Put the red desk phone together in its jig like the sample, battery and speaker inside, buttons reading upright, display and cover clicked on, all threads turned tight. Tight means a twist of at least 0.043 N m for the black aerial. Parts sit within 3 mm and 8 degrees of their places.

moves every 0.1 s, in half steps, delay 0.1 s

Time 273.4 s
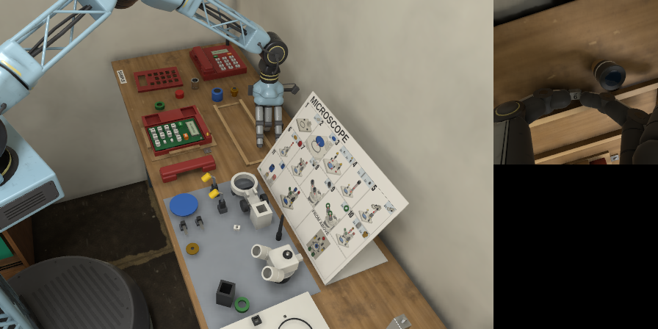C547 R530736513501599487506487401010t500482658i530625657m500515660r470625656e433607495

Rt500499499i500498502m500498499r500497502
Ri500495504r500495505
Rt500500499i500494505r500494505
R498496499500498500500t500503499m500497498r500494505
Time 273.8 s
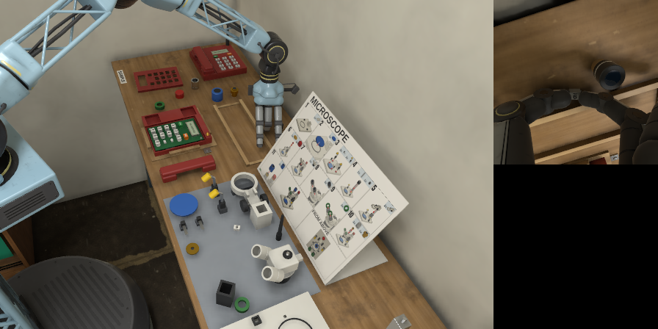C547 R530736513501599487506487401010t500481658i530622660m500514660r470623659e433607495

R492474498500490500500i500494505m500497499r500497503
R481452494500478500500i500493505r500501499
R462450487500456500500
R446464480502436501500i500496503m500496498r500502498
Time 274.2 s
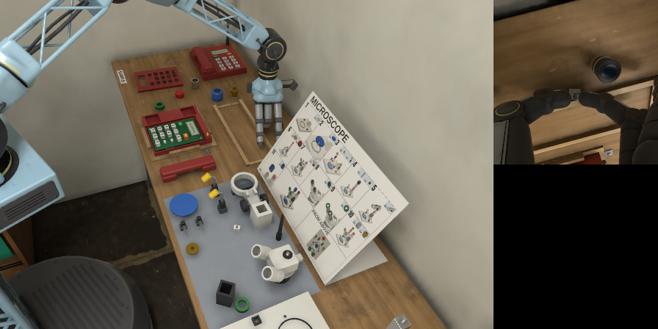C547 R527729512502599488518487402010t500482658i530614665m500514660r470615665e429598493

R436476477502426501500i500498502
R434478476500424500500
R434482476500422500500
R436484477501422502500i500501499
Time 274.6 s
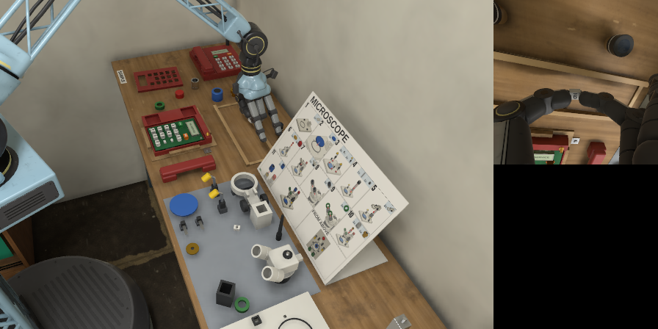C547 R514724507508599491565488425010t500482658i530612667m500514660r470612667e422579487

R437482475501424502500
R436482477499424502500
R435482479499424502500i500499500r500505496
R438484477499424502500
